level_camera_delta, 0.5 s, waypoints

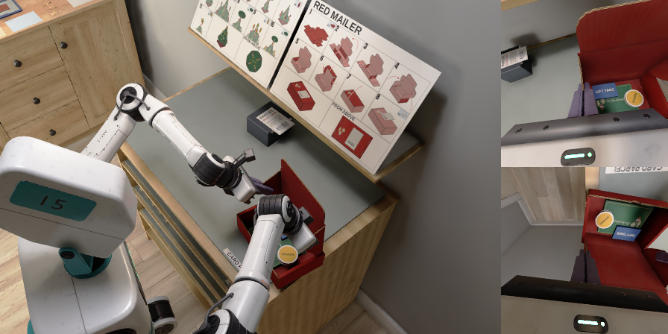R 150 1011 576, 40 89 23, -49 0 87, 2. L 41 1039 755, 56 76 32, 49 0 -87, 2. Base. Camera 1190, 0 78 63, 100 1 0

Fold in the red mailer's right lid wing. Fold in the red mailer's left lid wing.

R475520485518506470498 L485520490516495468498 B500500500
